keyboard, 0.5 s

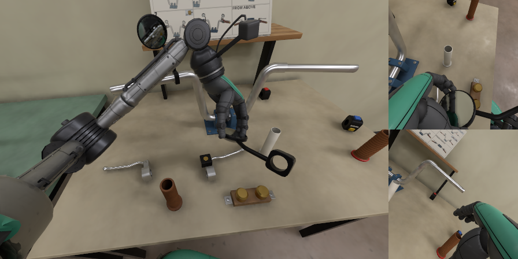R 483 242 117, -5 88 47, -9 -47 88, 96, tips 15 -12 123, 21 106 124, 4 106 125, -13 107 122, -28 104 102. L 81 258 245, -2 74 -68, -71 -48 -51, 69, tips 16 -6 124, 24 -89 126, 6 -89 125, -10 -43 56, -22 -42 51. Base. Head 14 34. Camera 459, -3 71 70, 100 5 0

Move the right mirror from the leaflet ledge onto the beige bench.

L> x15 B 35 -135 -2.5
